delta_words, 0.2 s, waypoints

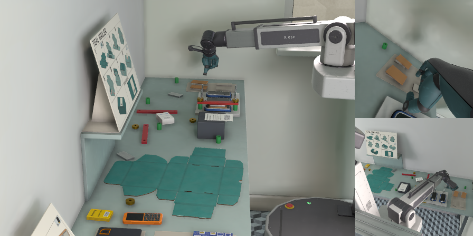R 144 840 2736, -4 100 0, 18 0 98, 24, tips 17 18 106, 16 78 106, 6 36 87, -9 31 78, -18 32 70. Base. Camera 941, 0 37 93, 100 0 0

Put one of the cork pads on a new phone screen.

R left 26 down 23 away 46 tipaway 0 close 3t500501500i500499499m501500500r500500499l500500501 B500500500
